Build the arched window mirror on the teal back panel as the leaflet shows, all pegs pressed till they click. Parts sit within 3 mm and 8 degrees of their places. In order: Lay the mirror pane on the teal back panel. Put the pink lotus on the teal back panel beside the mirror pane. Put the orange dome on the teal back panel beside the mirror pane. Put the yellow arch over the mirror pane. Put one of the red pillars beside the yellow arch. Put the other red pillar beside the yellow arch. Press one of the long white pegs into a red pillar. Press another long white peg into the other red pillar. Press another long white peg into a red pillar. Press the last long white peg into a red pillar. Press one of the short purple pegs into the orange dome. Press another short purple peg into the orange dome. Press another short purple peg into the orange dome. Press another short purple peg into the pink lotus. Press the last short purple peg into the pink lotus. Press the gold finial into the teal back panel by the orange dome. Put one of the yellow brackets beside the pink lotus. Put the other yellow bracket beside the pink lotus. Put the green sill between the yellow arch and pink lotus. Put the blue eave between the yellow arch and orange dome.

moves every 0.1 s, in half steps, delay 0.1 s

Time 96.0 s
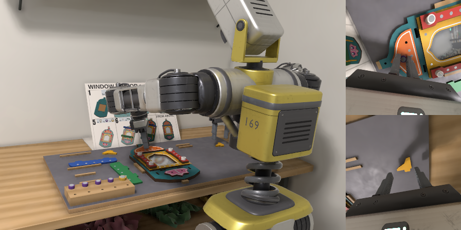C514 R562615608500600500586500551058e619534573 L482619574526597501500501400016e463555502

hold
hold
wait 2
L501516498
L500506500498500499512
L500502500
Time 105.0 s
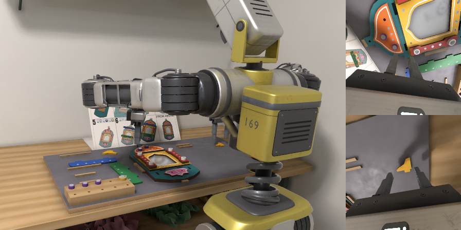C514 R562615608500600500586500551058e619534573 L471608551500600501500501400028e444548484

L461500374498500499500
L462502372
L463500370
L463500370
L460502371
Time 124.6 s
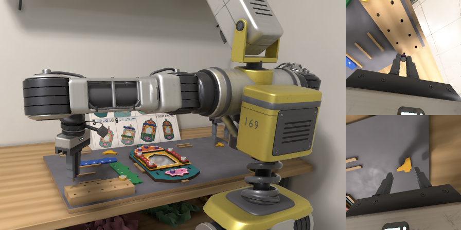C514 R562615608500600500586500551058e619534573 L437606475499600500474500403016e444535404

L589490558
L603500566
L610502569e459522600
L612500570
L612500570
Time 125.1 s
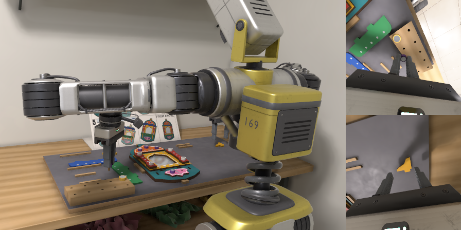C514 R562615608500600500586500551058e619534573 L464604492499600499474499403016e434541427

L615502567
L614500564
L615500562e520522651
L617500563e537518652
L618500561e552520642
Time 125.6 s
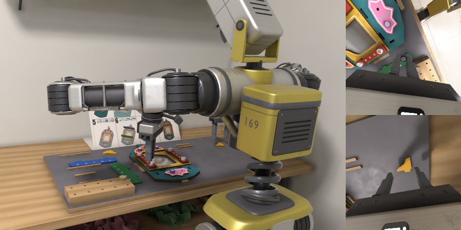C514 R562615608500600500586500551058e619534573 L492604508499600499474499403016e434547459

L611504556e563520625
L597510548e563520599
L572524536e551522566
L540540519e531526530
L516542509e512524507
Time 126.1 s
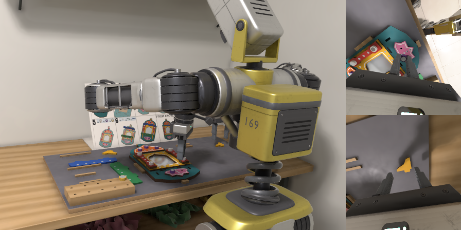C514 R562615608500600500586500551058e619534573 L516608520499600499474499403016e450552490

L504532502501500498500e503516497
L500516500
L498506499
hold
hold
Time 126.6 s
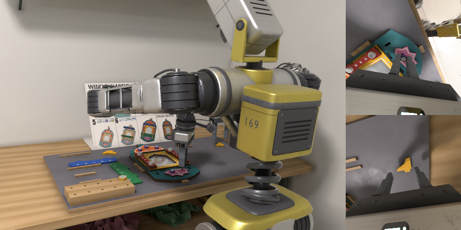C514 R562615608500600500586500551058e619534573 L517614521500600499474500403016e451556491

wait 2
L499508502
L501516503
L502518501
L500518500
L498524499
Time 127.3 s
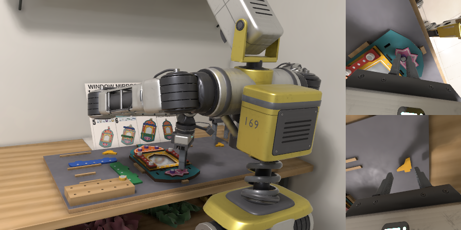C514 R562615608500600500586500551058e619534573 L517617521500600500474500403016e452558490

L498530499
L498532499
L499528497
hold
hold
hold
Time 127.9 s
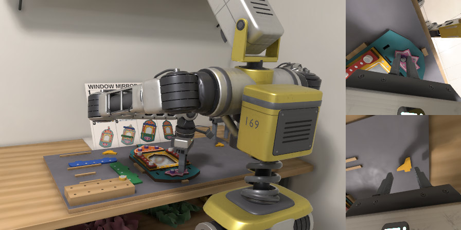C514 R562615608500600500586500551058e619534573 L517620521500600500474500403016e452559490

hold
hold
L498514499
L499504497500500500512
L499502497
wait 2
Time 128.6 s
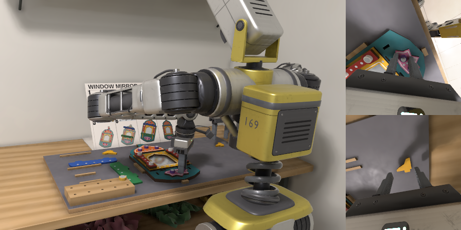C514 R562615608500600500586500551058e619534573 L517619521500600500474500403028e452559490

L500498500
L500482500
L498462499
L486448492499496497500
L469448481498490495506
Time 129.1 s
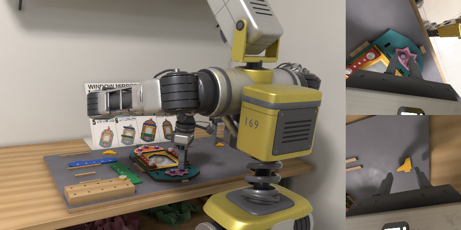C514 R562615608500600500586500551058e619534573 L517614521500600500474500403028e452557490

L439466464499480491500e442474426
L413488449501474487500e428480382
L399498441500470485500e429484347
L396500438498468484500e445482333
L396500438498466484500e465470328
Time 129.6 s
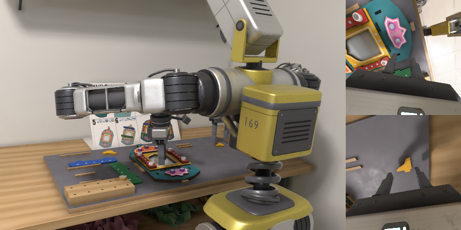C514 R562615608500600500586500551058e619534573 L494608507513599501499501400034e434550457

L396500438500466485500
L402502443500470485500
L413510449499474487500
L440528467499482491500
L468542483499490497500
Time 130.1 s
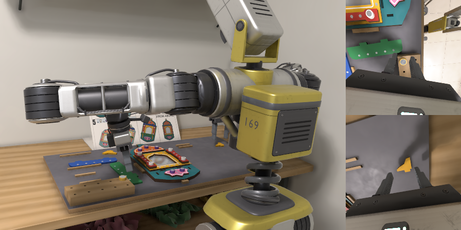C514 R562615608500600500586500551058e619534573 L471609494524597506523500403034e435543425

L488538493
L496524498
L500512500500500500500
hold
hold
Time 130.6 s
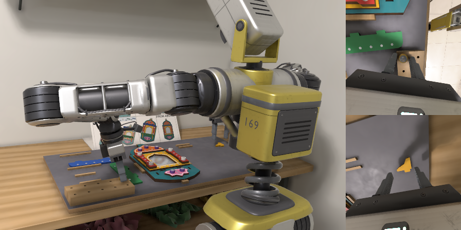C514 R562615608500600500586500551058e619534573 L469616493525597506526500403034e436544422

hold
L500500500500500500466
hold
hold
hold
L500490500
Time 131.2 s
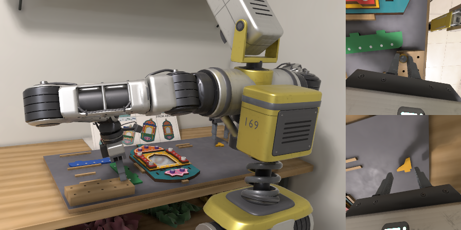C514 R562615608500600500586500551058e619534573 L469616493525597506526500403022e436544422

L500472500
L501456509500498500500
L503448525500494500500
L505458552500488500500
L506478585500480500500
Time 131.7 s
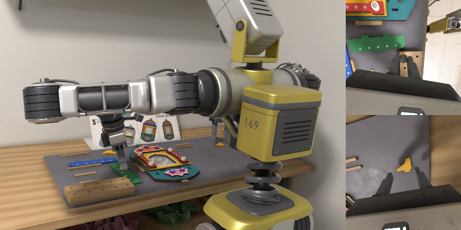C514 R562615608500600500586500551058e619534573 L469607496524597507529500404022e436542423

L508494611500472500500e485518604
L510502623500470500500
L508502627502470501500
L508500627502468501500
L508500627502468501500
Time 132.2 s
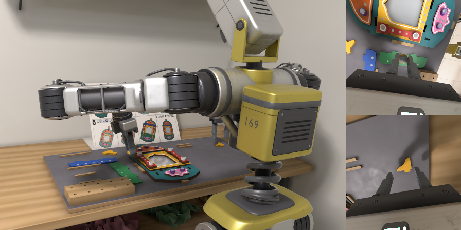C514 R562615608500600500586500551058e619534573 L471605526522597512552499415022e433547449

L508502627502468501500e528506606
L508502627502468501500
L508500627502470501500
L507500626502470501500
L507500626502468501500
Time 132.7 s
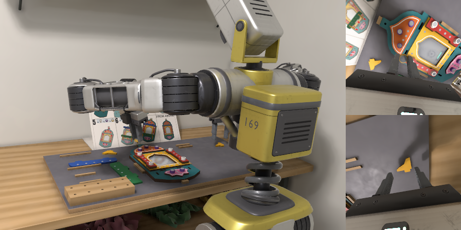C514 R562615608500600500586500551058e619534573 L474605564517597518576499435022e445550484

L507508615502470501500
L505518593502476501500
L503532562504484502500
L498548532
L495550511502498501500e517514511
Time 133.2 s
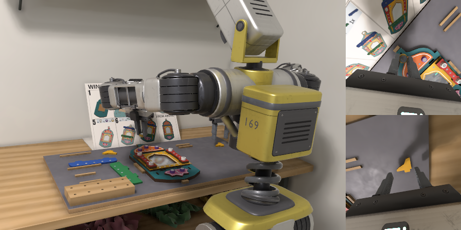C514 R562615608500600500586500551058e619534573 L475610584513597522586499450022e459551500

L497534501e507508505
L498516499
hold
hold
L500500500
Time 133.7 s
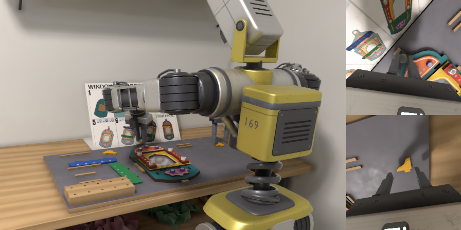C514 R562615608500600500586500551058e619534573 L475616585513597523587500450022e461554501

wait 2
L498506499
L498514499
L500518500
L502518501
L502526501
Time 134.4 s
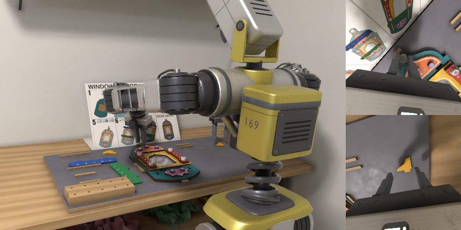C514 R562615608500600500586500551058e619534573 L475618585513597523587500450022e462555501

L501534503
L501536503
L503540503
hold
hold
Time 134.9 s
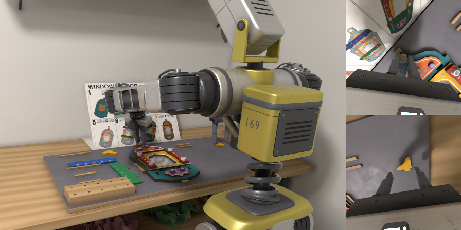C514 R562615608500600500586500551058e619534573 L475619585514596523587499450022e463555502

hold
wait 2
L502522501
L500508500499500502512
L501504498
L505504498
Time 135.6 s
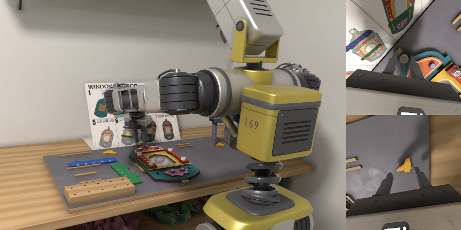C514 R562616608500600500586500551058e619534573 L474619585513597522587500450033e462555502

hold
hold
L500498500
L500490500
L500488500
L500490500499500502466
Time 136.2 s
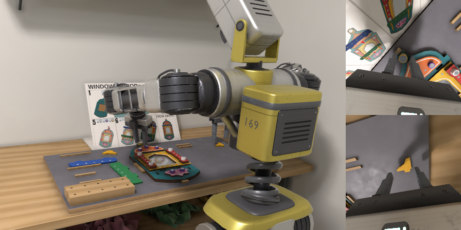C514 R562615608500600500586500551058e619534573 L475618585513597522587500450034e462555501

L501496503491500505500
L504500506483500510500
L506502507478500512500
L504500506480500511500
L501500503488500508500
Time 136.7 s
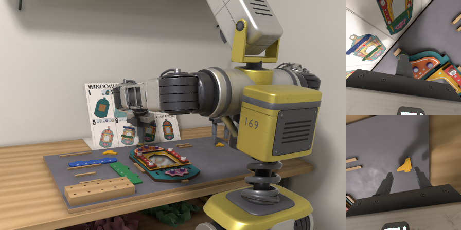C514 R562615608500600500586500551058e619534573 L475617586506599510587500450000e474552510

hold
L498506499
L500514500
L502522501
L502530501
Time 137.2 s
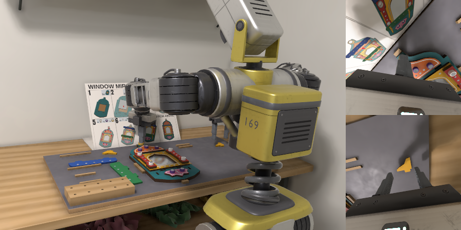C514 R562615608500600500586500551058e619534573 L475618586504600506587500450000e477551511

L502536501
L502534501
hold
L502534501
hold
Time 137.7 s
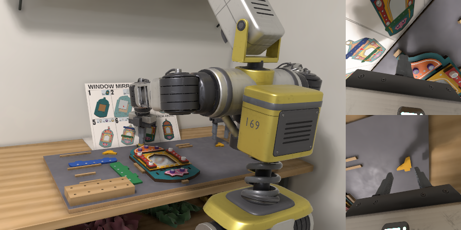C514 R562615608500600500586500551058e619534573 L475619586503600506587501450000e480552512

hold
R498514504 L502520501
R500528504 L502504501
R501536503 L502484501
R503534499 L503464499503504497500
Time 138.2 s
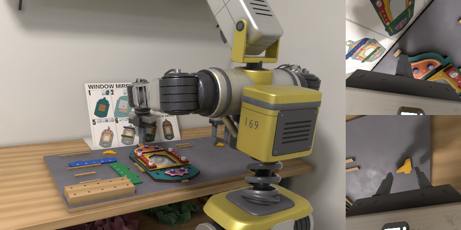C514 R562620608500600500586500551058e618536573 L475618586503600506587500450000e477552512

R503524499 L506446490508516497500e439476475
R500514500 L509442478510530496524e423476462
R500506500 L515448463516546493500e414486447
R500504500500502500460 L522456453521562491500e414494436
R500502500500502500460 L527462446523570490500
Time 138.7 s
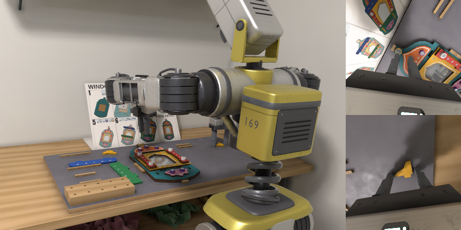C514 R562624608500600500586500550058e618538574 L479604579511598516566505425024e458547500

R500500500500500500460 L527462444526574489500
R500500500500500500490 L528462442528574490500
R500500500500500500490 L528462442529572492500
R500500500500500500490 L528462442532572496500
L528460442536570497500e462502435
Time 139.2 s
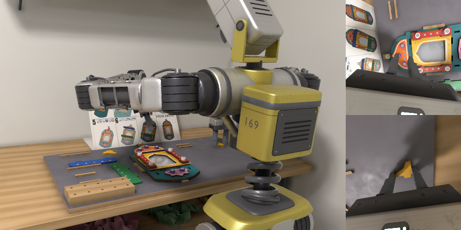C514 R562624608500600500587500550045e618538574 L486595565530592526512523404024e445549485

R500488500 L526460442538568496500
R500472500 L526460442542566498500
R499448497502498501500 L526460442543566500500
R496426494501496503500 L528460442545564501500
R482426480501486507500 L531468450543558500500
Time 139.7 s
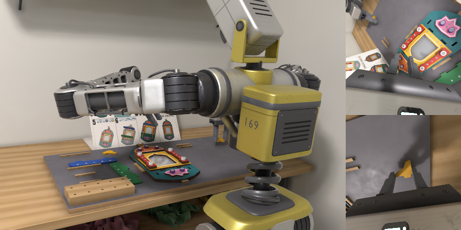C514 R562613608499600501586501551045e621534573 L494582548551579535454559434024e436551464

R464446461505470515500 L534484460539550501500
R449468445506458522500 L539506479526538500500
R440482434506450528500 L543526500513522499500
R436486428507448531500 L537532511506510500500
R435488426507446531500e518504494 L522524509
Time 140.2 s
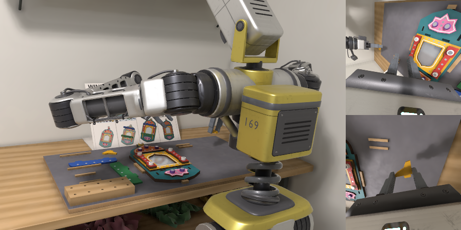C514 R550604595481598502563511577045e626532571 L503584543561571535439570464024e436555460

R436486424507446531500e505504498 L508512506
R436486424507446531500 Le499496502
R436486424509446532500
R437484422509446532500
R437484422507448531500 L500500500
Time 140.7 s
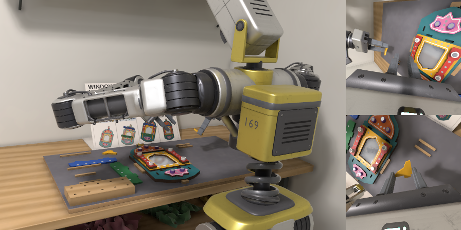C514 R533600574455589492514515598045e628533571 L505586544561571535438570465024e437556462

R439484423507448531500
R441484424508448529500
R443484423508448529500
R451486435506456526500
R464490451505466519500
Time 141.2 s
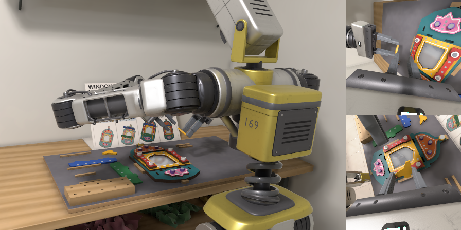C514 R518596553440575472463506593045e622539573 L505586544561571535438570465024e437556462

R478494469504478512500
R488496482501488507500
R494498493500494504500
hold
hold
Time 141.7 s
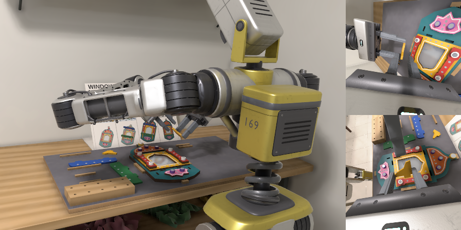C514 R513595547439571464450500586045e617543573 L505586544561571535438570465024e437556462

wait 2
L502506501501498492500
L501510503503496482500
L499512502503496477500
L501514503504496476500
L505516504504496474500
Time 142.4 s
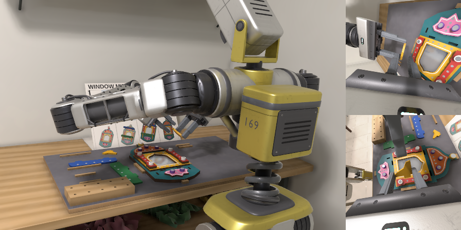C514 R513595547439571464450500586045e617543573 L505588545568562538448578465024e438561458

L507516505504498476500
L518520509502498484500
L529522514501498492500
L526518511
L521516507
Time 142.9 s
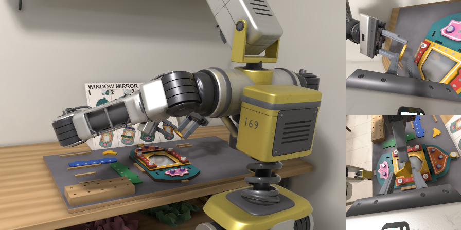C514 R514596548440572465450501587045e618543573 L508592547576550541462586466024e440567457

R490490494 L516514504
R490488494 L512512503497502501475
hold
L507512499
hold
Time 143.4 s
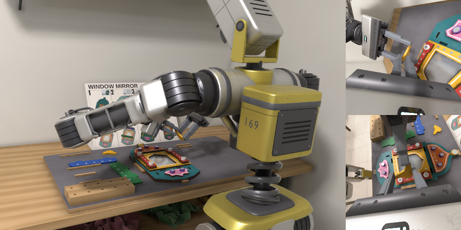C514 R514597547440572465450501587046e617543573 L510592548577549542463587467000e441568458

R493488497500498504513
hold
hold
hold
R502498501
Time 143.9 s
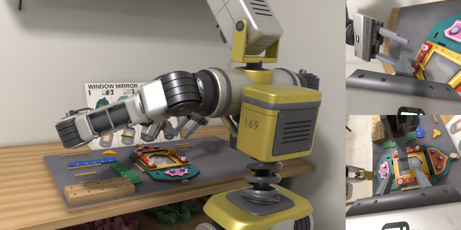C514 R513595547439571465450500586058e617543573 L511594548577550541462586466000e441569459

R510488506e516490498
R524474514502498501500e530480495
R542460530510492502500
R555454544519482501466 L500502500499500502500
R559460557533470503500 L506502496496500509500
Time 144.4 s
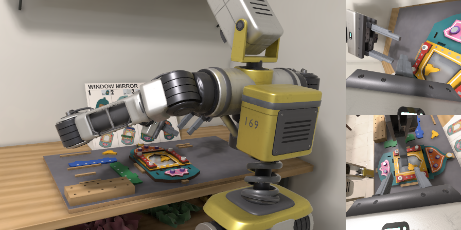C514 R518590551439572465448497585058e623540572 L511594548576550541462586466000e441568459

R558472563545460506500 L513506490490502520500
R557476567549456507500 L523512481480504537500
R556476568552456506500 L531516472473506556500
R556476568552456506500 L535518467469506565500
R554476568552454506500 L533516466467504569500e538436617
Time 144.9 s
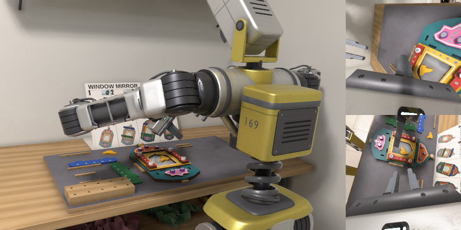C514 R534581567446580476424465555024e634536568 L516597544561573530440568457000e440561468

R553478565550456505500 L530514465467504571500e560434626
R550478562548458505500 L527512466467504569500e583440625
R541480552540466503500 L526514468470504561500
R528486537529476503500 L520520472474504552500
R517492522516484502500 L511534479484504534500
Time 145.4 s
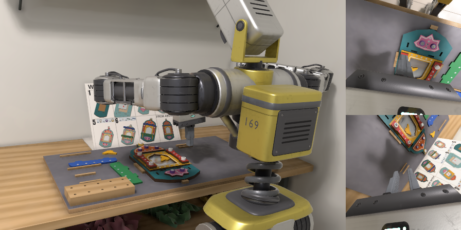C514 R548575585448585493415447501024e644535563 L524601534501600500414501449000e462545503

R508496512508492501500 L503550488491502516500
R502498505504496500500 L497554492
L495546496
L496532498
L498520499
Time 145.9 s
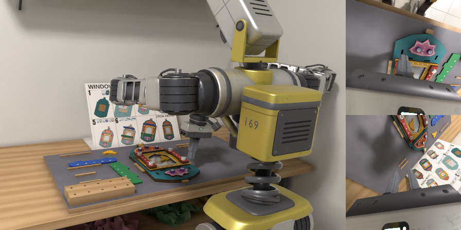C514 R549574588447585495416447492024e644535562 L525613532490599493414488450000e465550505

hold
L500502500
hold
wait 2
L496484500
R499502497500502500500 L489466500502502496500
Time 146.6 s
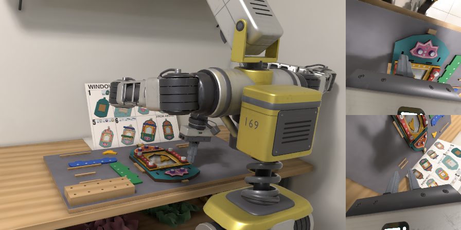C514 R549574588447585495416447492024e644535562 L524615532490599494414488450000e465551505

R487510488500504496500 L463454496505506487500
R472520478499506491503e477490514 L436450493508508475524
R448536459498512484500 L415452491511510468500
R431550441496518479500 L407456490512514466500
R422558431497520477500 L405456489513514464500
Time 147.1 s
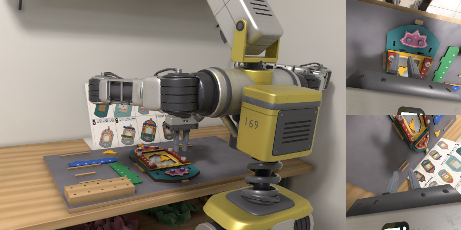C514 R544578583453588497412453497027e639533566 L512603530506600500411505455024e449547491

R419560430497522475500 L404456491513514464500e438488373
R419560430495522474500 L405456489513514464500
R419560430495522474500 L402454490513514464500
R419560428495522474500 L403454488512514466500
R417558427495522474500 L405454489512514466500
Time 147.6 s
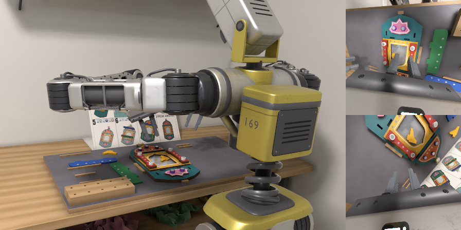C514 R520596562477597501404477518027e599535575 L484590527542590510414543471024e433545453

R419558430497522475500e350516475 L408454488512514466500
R422554431497520477500 L411456490511514468500
R438546444497516481500 L430464491509512473500
R458538459498512488500 L451474493508508482500
R477528477499506493500 L471484497505504489500
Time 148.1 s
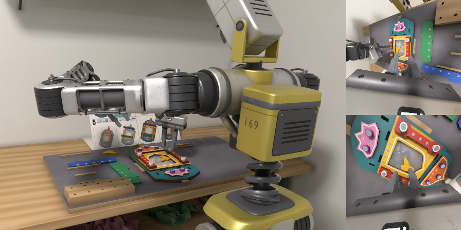C514 R501610545498600500407498536027e568541566 L462579524566574512428568485024e433545446

R489516491 L483492499502502494500
R496508498
L500500500
hold
hold
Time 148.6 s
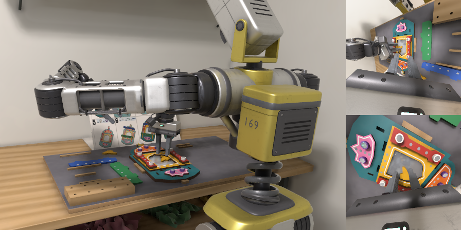C514 R499613543500600500407500537027e565542565 L458577524570571512430571488024e433545446

hold
R499510502
R499522502500502500500
R499530502
R497532501
R498524499
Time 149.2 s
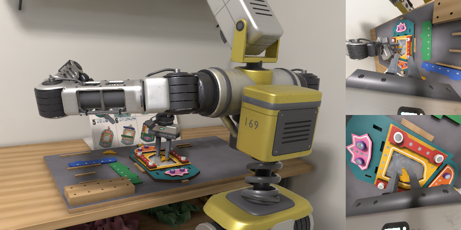C514 R499618543500600500407500538027e565545564 L458577524569571512430570487024e433545446

R500514500
hold
R500502500500502500473
hold
R500500500
